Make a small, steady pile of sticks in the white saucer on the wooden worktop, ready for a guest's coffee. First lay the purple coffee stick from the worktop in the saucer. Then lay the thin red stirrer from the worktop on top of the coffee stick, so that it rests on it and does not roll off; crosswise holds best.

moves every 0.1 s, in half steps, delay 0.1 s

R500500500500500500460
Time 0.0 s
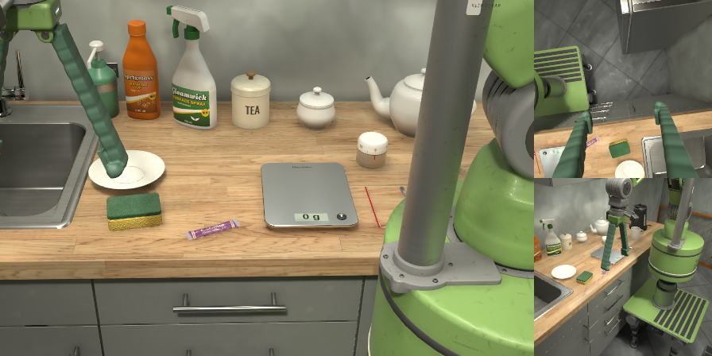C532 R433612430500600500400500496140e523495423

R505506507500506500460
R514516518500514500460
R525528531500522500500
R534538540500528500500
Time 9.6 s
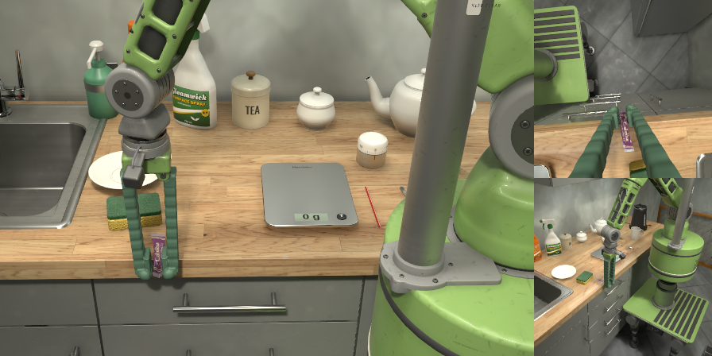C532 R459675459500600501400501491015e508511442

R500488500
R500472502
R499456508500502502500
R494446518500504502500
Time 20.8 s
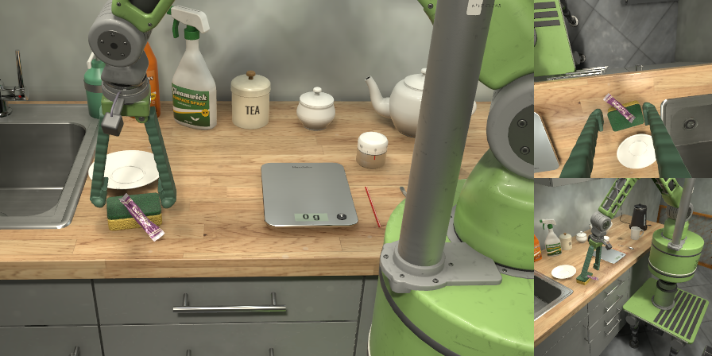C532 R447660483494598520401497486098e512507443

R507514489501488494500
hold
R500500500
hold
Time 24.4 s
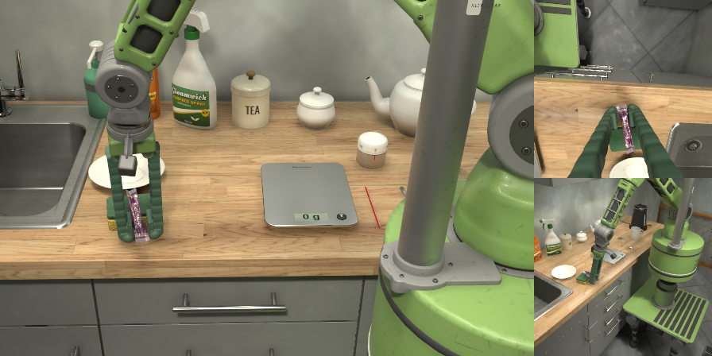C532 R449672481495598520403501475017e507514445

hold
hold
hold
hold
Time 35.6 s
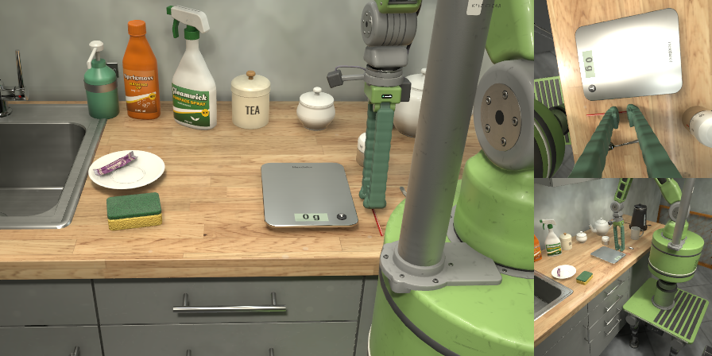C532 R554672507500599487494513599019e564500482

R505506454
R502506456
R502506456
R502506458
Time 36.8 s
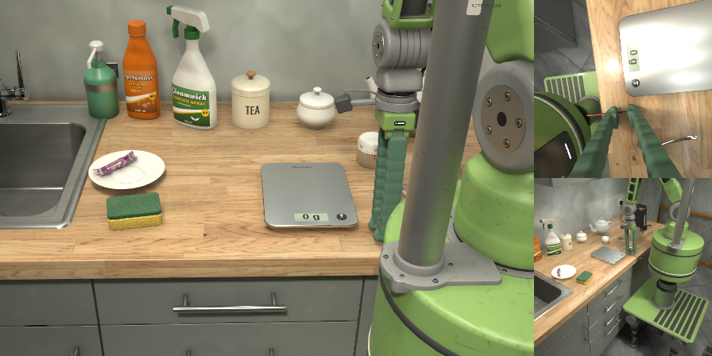C532 R555672482501599487494513599019e561495475

hold
hold
hold
R500494496498496500500
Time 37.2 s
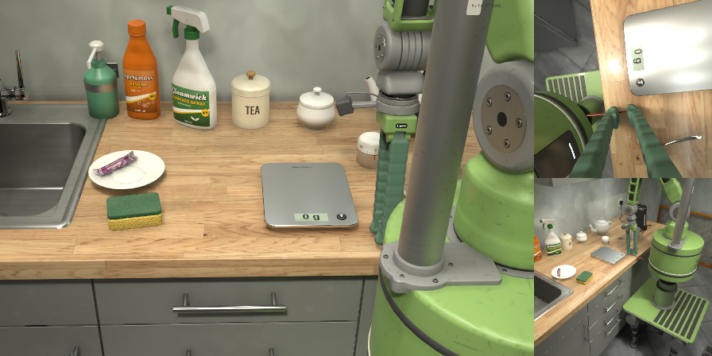C532 R555672481501599486494514599019e561495475

R501482492496488500500
R500478484496466498500
R500482476494444495500
R499490474493432493500
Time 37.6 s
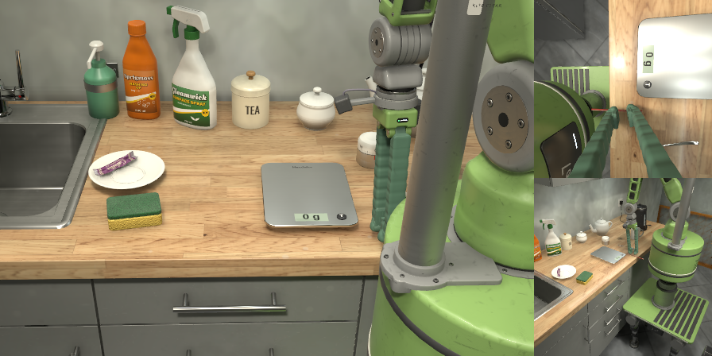C532 R555668478506599485470516594018e560493470

R500496476493430493500
R501500474490432495500
R501502474488432495500
R500500476486432495500
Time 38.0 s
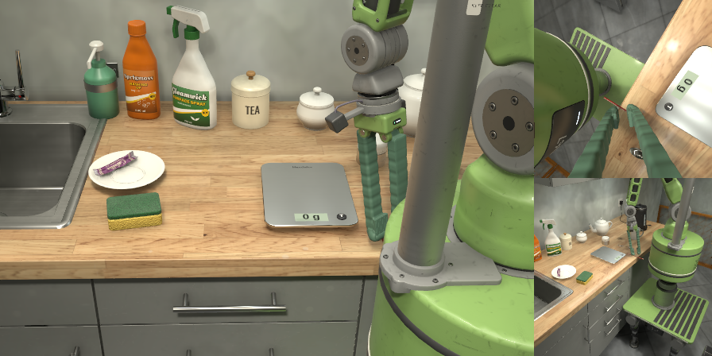C532 R556668472519597485428524565018e551493467

R500500476484432496500
R501500474482434496500
R501502472480436496500
R501504474480442498500
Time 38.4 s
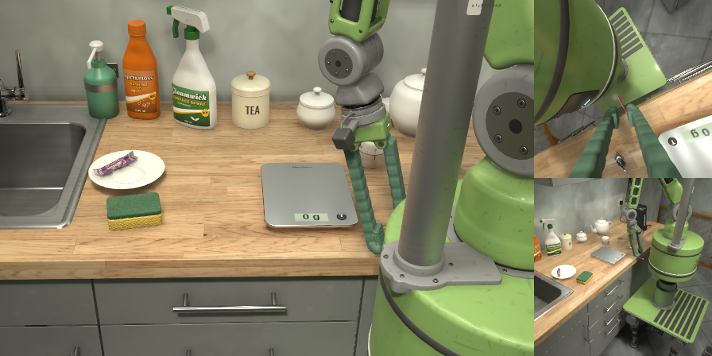C532 R555668467530594485407532519018e543495464

R500508476482452498500
R504514484490474499500
R503520494496492502500
R504524500
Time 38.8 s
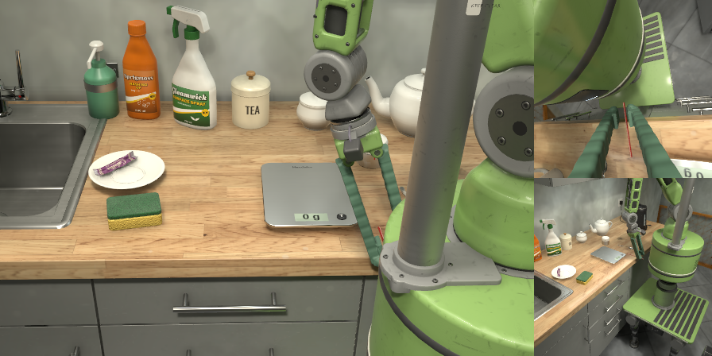C532 R556671463534593485406533494018e538498465

R504524502
R502520500
R502514500
R502508500
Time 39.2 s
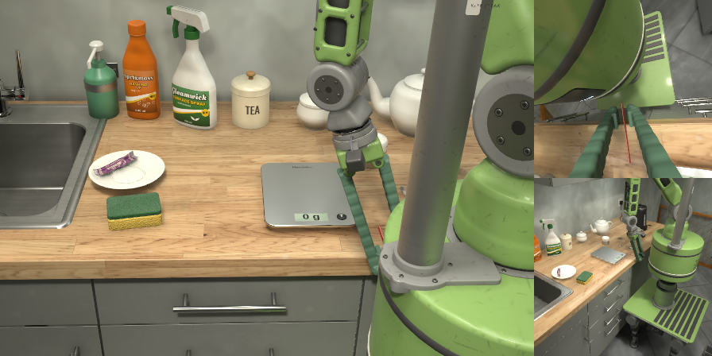C532 R557675463533593484406533494018e536502469

hold
hold
R500500500500500500481
hold
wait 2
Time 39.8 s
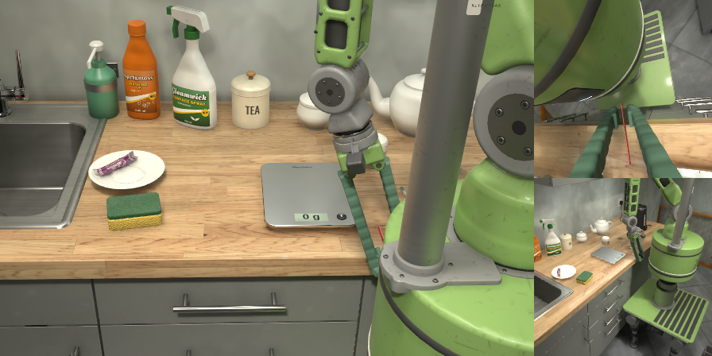C532 R557675463533593484406533495018e535503469

hold
hold
hold
hold
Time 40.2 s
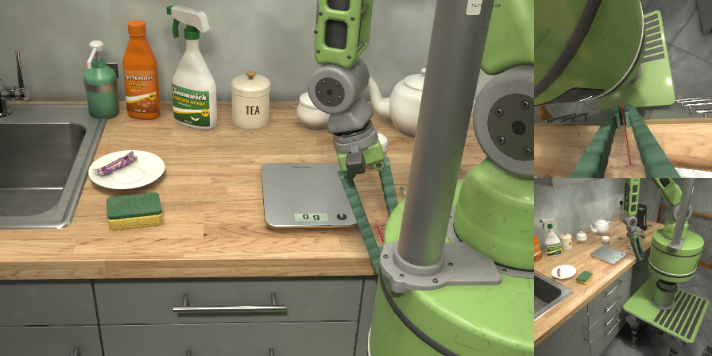C532 R557675463533593484406533495004e535503469

hold
hold
R500486500
R500470500
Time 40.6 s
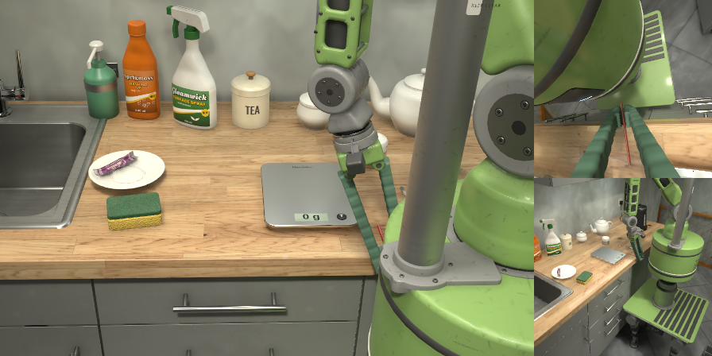C532 R557675463533593484406533495003e536501469

R496456504
R489446511
R473442527500498502500
R458448542500496504500
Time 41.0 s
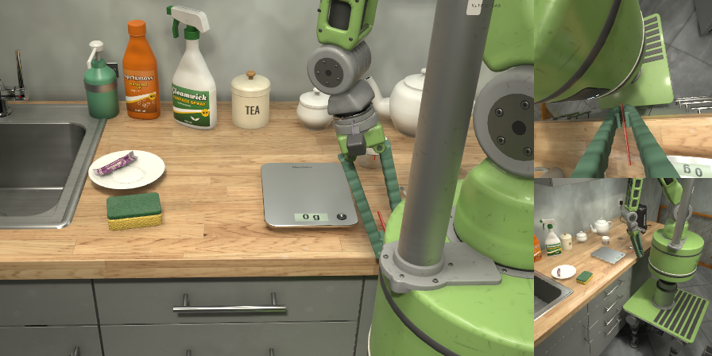C532 R555665465533593485405532494003e544493460

R437464548499492506500
R419482550499488508500
R409494549499486512500
R409500545499484514500
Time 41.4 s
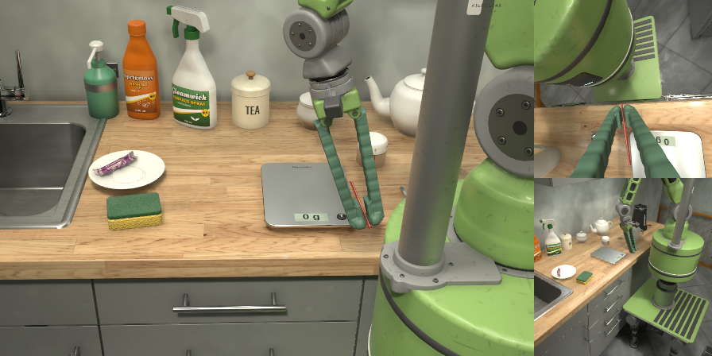C532 R540658476529595486405527488003e543492458

R409502545500482516500
R409500545500482516500
R409500545500480516500
R409500547500478516500
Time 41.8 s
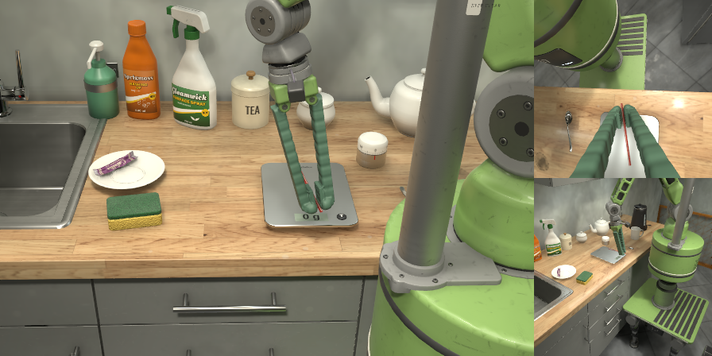C532 R520658486521597489405518475003e538496460

R409502545500478516500
R409502545501478514500
R409500545501478514500
R407500547501476512500
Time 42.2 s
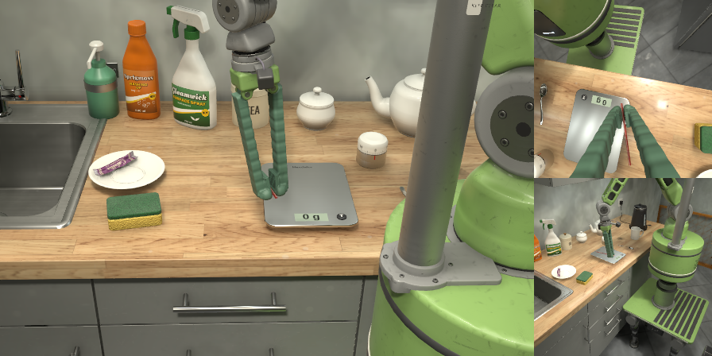C532 R500658496513599491409508459003e532501464

R409500545501476510500
R409502545501478506500
R409500545500478504500
R409500545500478504500
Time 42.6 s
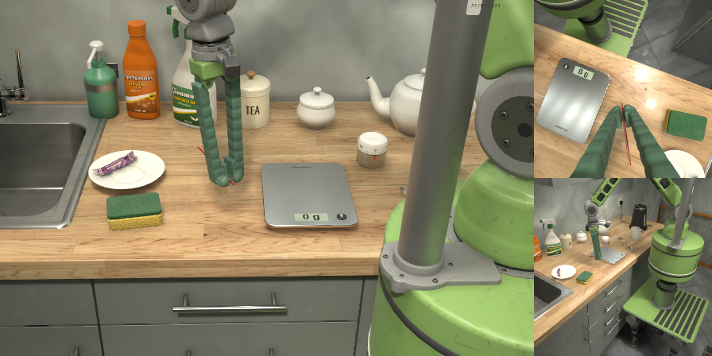C532 R480658506510599493418504443003e524510468

R409502545500480504500
R409502545500482504500
R407500545500482504500
R409502545500484504500
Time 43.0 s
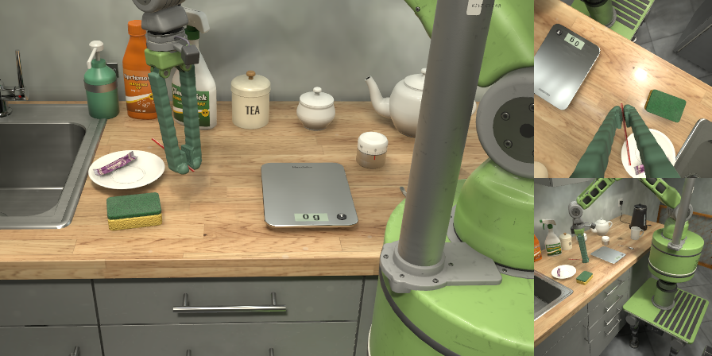C532 R460658516510599493427502432003e514524473

R413508544500486504500
R421516542502488504500
R434524536502492504500
R447528527
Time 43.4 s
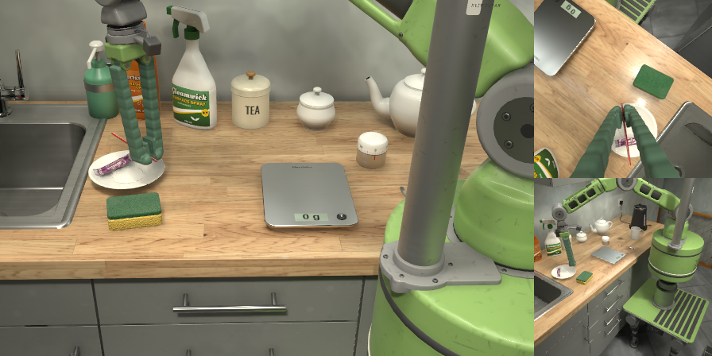C532 R443660525509599493435501424003e505543478

R460526520
R473522513
R487512507
R496504504
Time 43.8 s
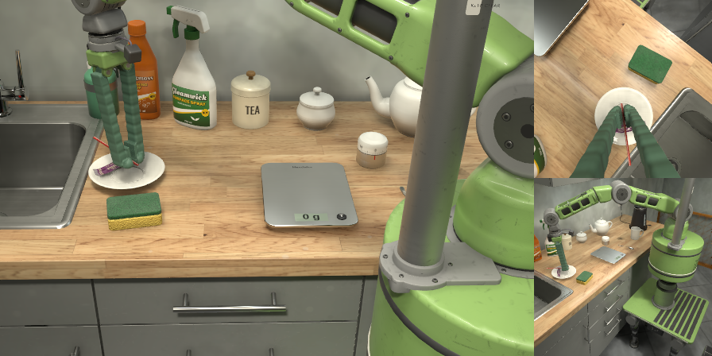C532 R435666529509599493435500424003e501554479

hold
hold
R500512500
R500524502
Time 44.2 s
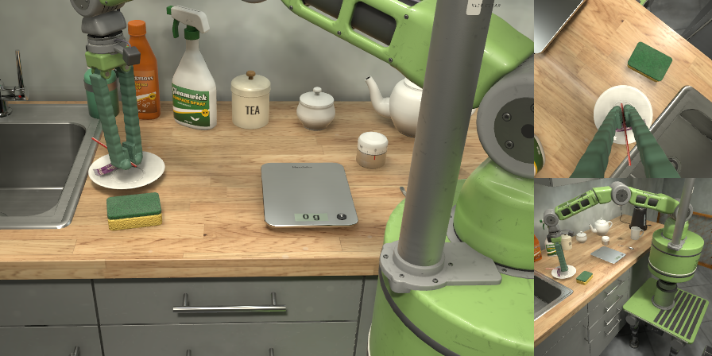C532 R435666529508599493435500424003e501554479

R500526502
R500516502500498500510
R502508500500498500508
hold
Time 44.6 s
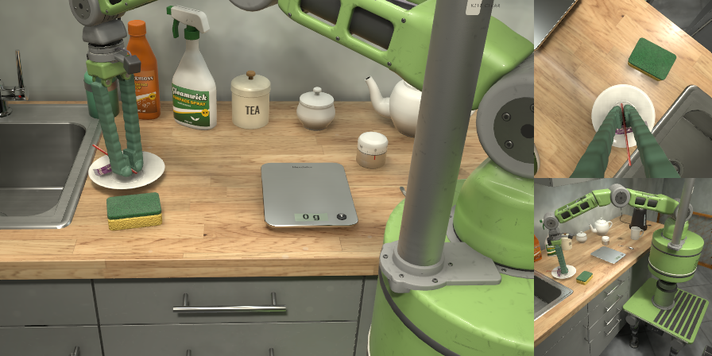C532 R435670529508599493436500424003e501557480

R500500500
hold
hold
hold
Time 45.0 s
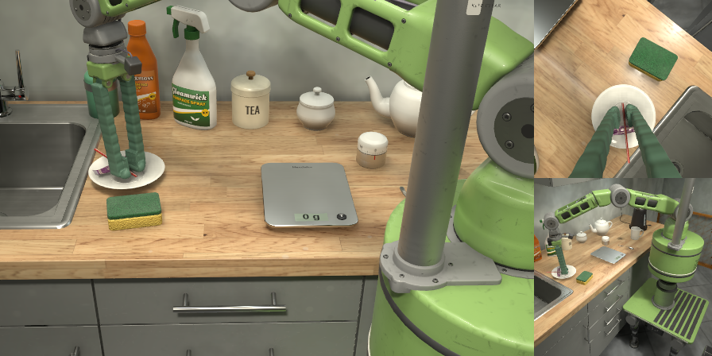C532 R435670529508599493436500423014e501557480

hold
hold
hold
hold
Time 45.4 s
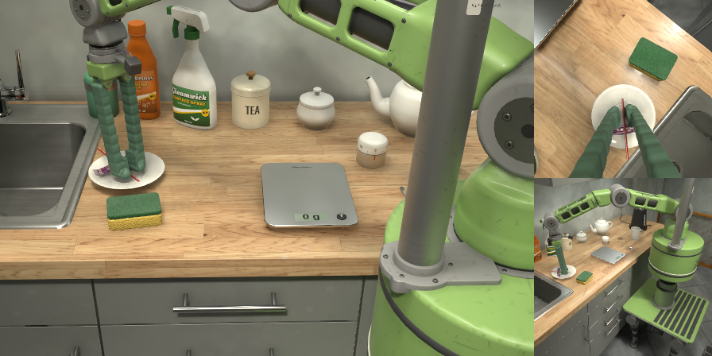C532 R435670529508599493436500423014e501557480

hold
R500488500
R500472498502500502540
R501454492504500504540
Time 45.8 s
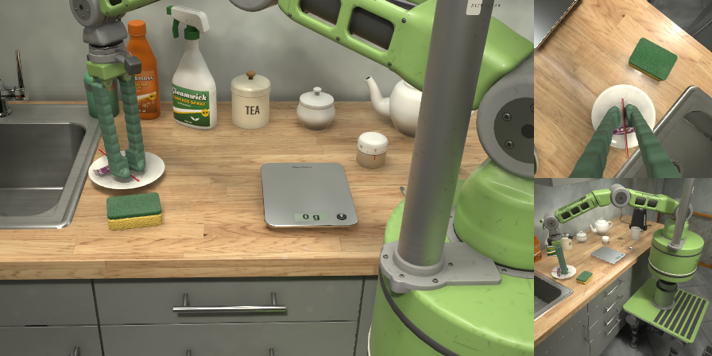C532 R435669530508599493436500424014e502554479

R500440480504500504540
R501438452504500502540
R503444426504500502540
R505452408504500504540
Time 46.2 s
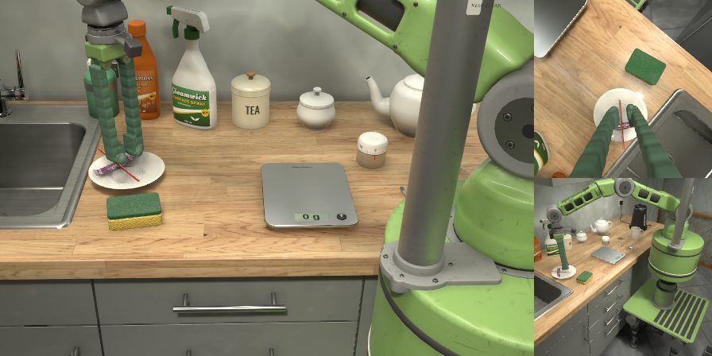C532 R435657522505600497436500423025e505535472

R507460404502500504540
R504470416502500502540
R503478432502500502540
R503484450500500502534
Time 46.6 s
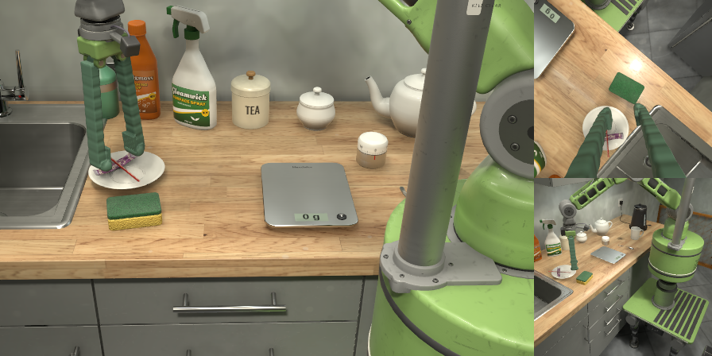C532 R436649503501600500436501423060e509519460

R503488466500500502500
R502494484
hold
hold
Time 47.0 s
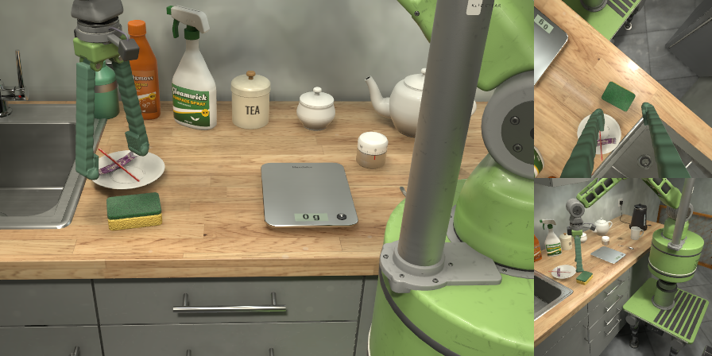C532 R437647497500600501436500424090e510515457

hold
hold
hold
hold
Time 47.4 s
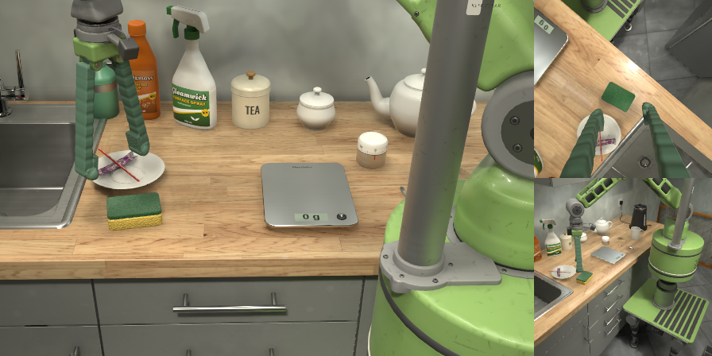C532 R436647497500600500436500424090e510516457

hold
hold
hold
hold
